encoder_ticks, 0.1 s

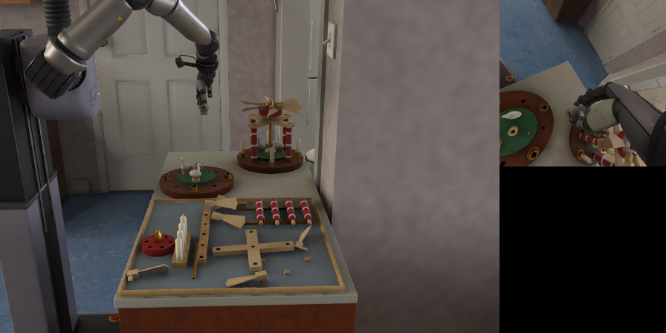R joints 137 -3 43 93 -7 -41 -61, 416 128 225, 3 -24 -97, -15 96 -24, 13, tips 13 26 104, 20 51 105, 5 53 105, -8 36 47. Torso joints 815. Base. Camera 503 -1405 598, 3 94 -35, 100 -4 -1
3602,2011,2532,3102,1967,1579,1356,13,13,26,104,20,51,105,5,53,105,-8,36,47,815,0,0,2048

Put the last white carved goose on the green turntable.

3602,2011,2533,3102,1967,1579,1356,0,13,38,101,19,44,103,5,48,103,-8,36,47,815,0,-1,2048
